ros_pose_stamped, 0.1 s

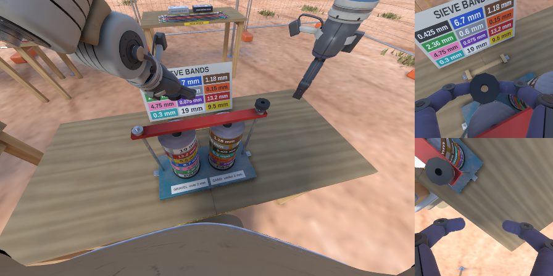R 426 -241 327, 0 -1 -100, 81 -59 0, 51, tips 0 -34 132, 0 33 132. L 433 97 299, 62 -10 -78, -17 -99 -1, 32, tips 0 26 130, 0 -23 130. Base. Camera 102 0 547, 59 1 -81, 2 -100 0
right_pose: {position: {x: 0.4255, y: -0.2414, z: 0.3267}, orientation: {x: 0.892, y: 0.453, z: -0.001, w: 0.003}}
right_gripper: {position: 0.0510}
right_thumb: {thumb_x: 0.0000, thumb_y: -0.0342, thumb_z: 0.1318}
right_index: {index_x: 0.0000, index_y: 0.0334, index_z: 0.1317}
left_pose: {position: {x: 0.4330, y: 0.0973, z: 0.2992}, orientation: {x: 0.939, y: -0.080, z: 0.334, w: 0.026}}
left_gripper: {position: 0.0320}
left_thumb: {thumb_x: 0.0000, thumb_y: 0.0256, thumb_z: 0.1297}
left_index: {index_x: 0.0000, index_y: -0.0231, index_z: 0.1302}
base: {forward: 0.0000, left: 0.0000, turn_left: 0.000}

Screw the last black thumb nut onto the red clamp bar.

right_pose: {position: {x: 0.4225, y: -0.2412, z: 0.3282}, orientation: {x: 0.892, y: 0.453, z: 0.000, w: 0.004}}
right_thumb: {thumb_x: 0.0000, thumb_y: -0.0347, thumb_z: 0.1320}
right_index: {index_x: 0.0000, index_y: 0.0338, index_z: 0.1315}
left_pose: {position: {x: 0.4295, y: 0.0974, z: 0.3011}, orientation: {x: 0.937, y: -0.085, z: 0.338, w: 0.026}}
left_gripper: {position: 0.0176}
left_thumb: {thumb_x: 0.0000, thumb_y: 0.0174, thumb_z: 0.1264}
left_index: {index_x: 0.0000, index_y: -0.0110, index_z: 0.1257}
base: {forward: -0.0198, left: -0.0035, turn_left: 0.081}
